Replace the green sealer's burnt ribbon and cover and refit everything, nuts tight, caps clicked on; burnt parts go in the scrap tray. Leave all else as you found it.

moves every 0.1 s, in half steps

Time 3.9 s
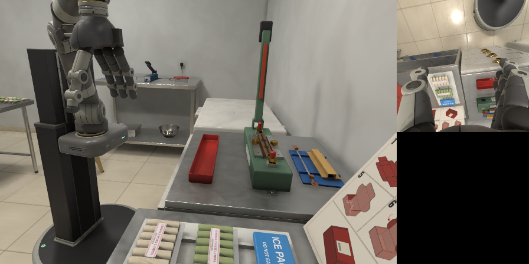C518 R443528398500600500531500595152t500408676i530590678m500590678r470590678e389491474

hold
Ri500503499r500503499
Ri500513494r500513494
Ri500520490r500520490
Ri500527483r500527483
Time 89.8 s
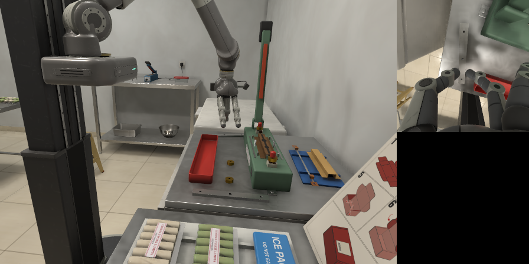C518 R530566509500600505513505401012t500481676i530623659m500517678r470624657e472418505

R522428452500540500500
R540456413499574503500
R550480387499594503500
R556496379501602502500
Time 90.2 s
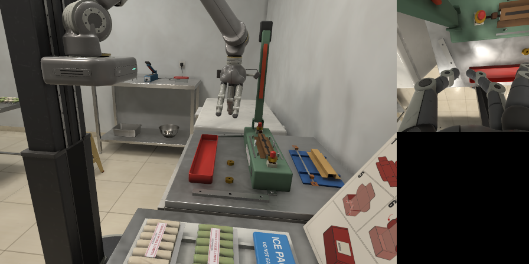C518 R538555492502600505465505407014t500480676i530623659m500518678r470624657e470414501

R555500379500602500500
R555500375499602498500
R555500378499602498500
R554502380500600500500
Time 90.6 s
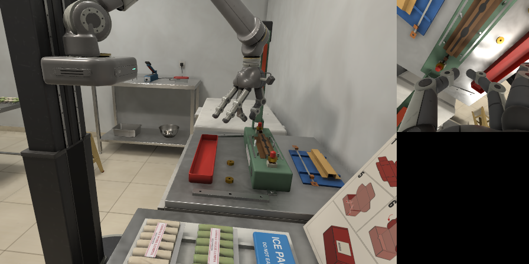C518 R549555468504600503413505451014t500480676i530623659m500518678r470624657e480423500

R548514395500588500500
R539524416497570499500
R520518453497540499500
R504506486499512498500
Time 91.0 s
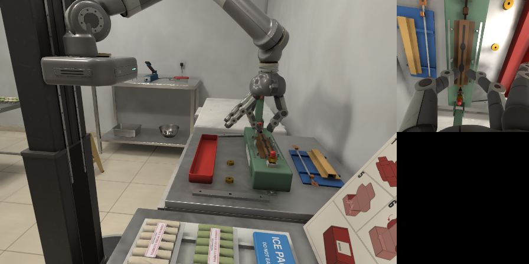C518 R558559447504600500401504512014t500480676i530623659m500518678r470624657e490435497

hold
hold
hold
hold
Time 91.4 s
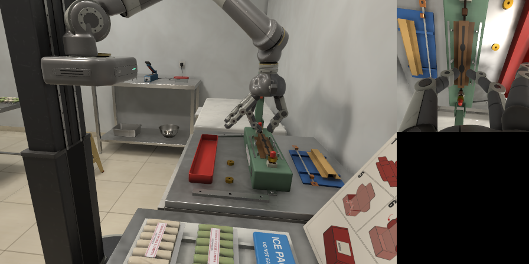C518 R558559447505600499401505512014t500480676i530623659m500518678r470624657e490435497

hold
R500498500
hold
hold
R498500501
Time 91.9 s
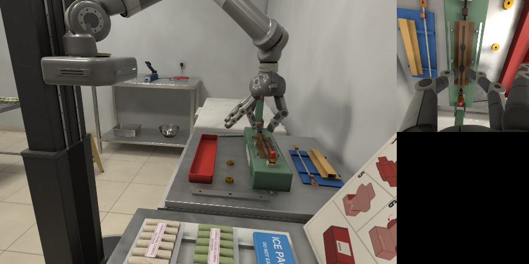C518 R558559447505600499401505512014t500480676i530623659m500518678r470624657e490435498

hold
hold
R503526501
R503550501
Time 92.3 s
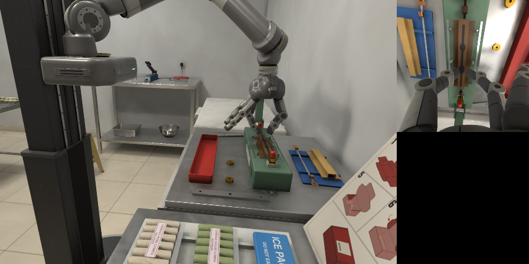C518 R558561447505600499401505512014t500480676i530623659m500518678r470624657e490436498

R502544499
R500524500t500504500i500502498m500496500
R498510501t500505500m500495500
R500504500m500495500
